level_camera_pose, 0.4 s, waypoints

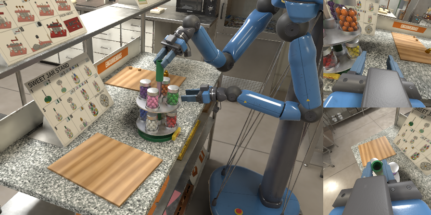R 15 439 1137, -56 57 -59, -73 0 69, 31. L 146 645 1255, -90 26 36, 37 0 93, 61. Base. Camera 1623, 2 50 87, 100 -4 0
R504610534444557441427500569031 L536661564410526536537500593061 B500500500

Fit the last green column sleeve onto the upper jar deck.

R504617534444557441427500569000
